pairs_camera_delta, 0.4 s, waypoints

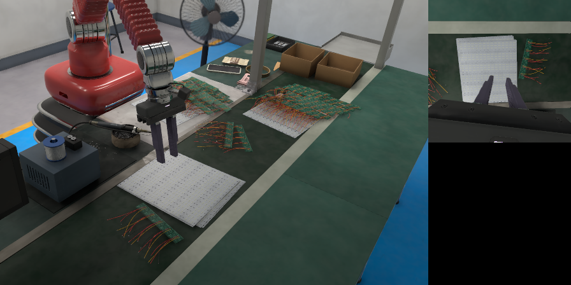R -129 34 1147, 6 89 45, -69 36 -63, 36. Camera 789, 7 -83 -55

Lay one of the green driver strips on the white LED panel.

position x=-23 y=+83 z=-53 rotation rx=-1.6 ry=+2.4 rz=-0.6
